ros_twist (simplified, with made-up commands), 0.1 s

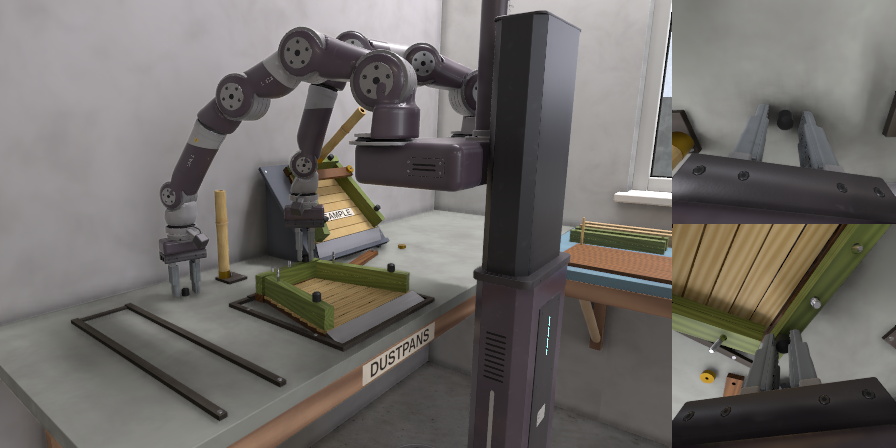R 341 122 78, 0 -1 -100, 71 71 -1, 16. L 505 358 16, 0 0 -100, 25 97 0, 36. Base. Camera -456 922 388, 64 -74 -20, -75 -66 0

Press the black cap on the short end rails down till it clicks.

right_twist: {linear: {x: 0.000, y: 0.000, z: 0.000}, angular: {x: 0.00, y: 0.00, z: 0.00}}
right_gripper: {position: 0.029}
left_twist: {linear: {x: 0.003, y: 0.004, z: 0.005}, angular: {x: 0.00, y: 0.00, z: 0.00}}
left_gripper: {position: 0.000}
cmd_vel: {linear: {x: 0.000, y: 0.000}, angular: {z: 0.00}}
